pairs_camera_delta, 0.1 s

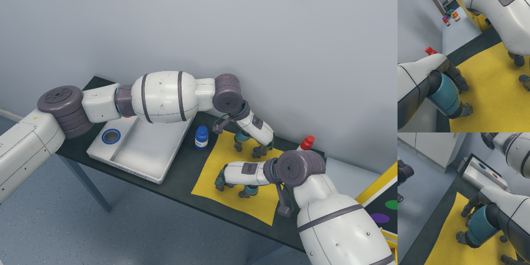R 108 175 796, -5 54 84, -92 -36 18, 31, tips 22 33 153, 30 96 155, 6 73 155. L 174 61 873, -4 55 83, -96 -25 12, 34, tips 21 -21 154, 30 -74 155, 6 -76 155. Base. Camera 777, 4 -55 -84

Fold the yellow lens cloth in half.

R: position x=+1 y=+2 z=+2 rotation rx=-0.2 ry=+0.3 rz=-0.2 grip=-6 thumb thumb_x=+0 thumb_y=+3 thumb_z=+0 index index_x=+0 index_y=-2 index_z=+0 middle middle_x=+0 middle_y=-5 middle_z=+0 | L: position x=+0 y=+2 z=+3 rotation rx=-0.2 ry=+0.1 rz=-0.1 grip=-6 thumb thumb_x=+1 thumb_y=-2 thumb_z=+0 index index_x=+0 index_y=+5 index_z=+0 middle middle_x=+0 middle_y=+4 middle_z=+0 | base forward=+0 left=+0 turn_left=+0.0
